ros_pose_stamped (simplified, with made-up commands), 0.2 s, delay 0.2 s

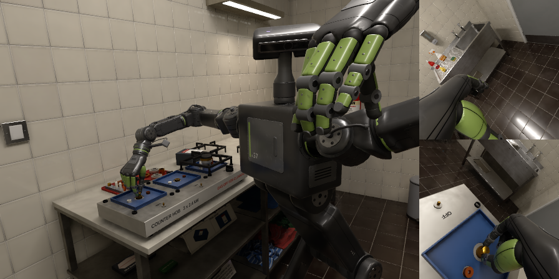R 408 -361 957, 1 0 -100, 77 64 1, 3, tips 11 34 125, 19 59 126, 6 45 72, -10 41 63, -21 40 57. L 325 427 1301, 0 0 -100, -100 0 0, 96, tips 15 12 123, 21 -106 124, 4 -106 125, -13 -107 122, -28 -104 102. Base. Camera 598 635 1350, -44 -87 -21, -88 46 -6
right_pose: {position: {x: 0.4075, y: -0.3606, z: 0.9571}, orientation: {x: 0.426, y: 0.905, z: 0.002, w: 0.002}}
right_gripper: {position: 0.0032}
right_thumb: {thumb_x: 0.0111, thumb_y: 0.0337, thumb_z: 0.1248}
right_index: {index_x: 0.0187, index_y: 0.0589, index_z: 0.1257}
right_middle: {middle_x: 0.0064, middle_y: 0.0449, middle_z: 0.0721}
right_ring: {ring_x: -0.0102, ring_y: 0.0414, ring_z: 0.0633}
right_little: {little_x: -0.0214, little_y: 0.0399, little_z: 0.0575}
left_pose: {position: {x: 0.3255, y: 0.4274, z: 1.3012}, orientation: {x: 0.707, y: -0.707, z: 0.000, w: 0.001}}
left_gripper: {position: 0.0960}
left_thumb: {thumb_x: 0.0150, thumb_y: 0.0120, thumb_z: 0.1231}
left_index: {index_x: 0.0211, index_y: -0.1057, index_z: 0.1242}
left_middle: {middle_x: 0.0040, middle_y: -0.1062, middle_z: 0.1253}
left_ring: {ring_x: -0.0125, ring_y: -0.1069, ring_z: 0.1215}
left_little: {little_x: -0.0281, little_y: -0.1044, little_z: 0.1022}
base: {forward: 0.0000, left: 0.0000, turn_left: 0.000}

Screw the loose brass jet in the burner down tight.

right_pose: {position: {x: 0.4073, y: -0.3608, z: 0.9574}, orientation: {x: 0.427, y: 0.904, z: 0.002, w: 0.002}}
right_gripper: {position: 0.0091}
right_thumb: {thumb_x: 0.0159, thumb_y: 0.0283, thumb_z: 0.1251}
right_index: {index_x: 0.0154, index_y: 0.0638, index_z: 0.1258}
right_middle: {middle_x: 0.0063, middle_y: 0.0448, middle_z: 0.0721}
right_ring: {ring_x: -0.0102, ring_y: 0.0413, ring_z: 0.0626}
right_little: {little_x: -0.0210, little_y: 0.0399, little_z: 0.0576}
left_pose: {position: {x: 0.3252, y: 0.4272, z: 1.3014}, orientation: {x: 0.707, y: -0.707, z: -0.001, w: 0.000}}
base: {forward: 0.0000, left: 0.0002, turn_left: 0.000}
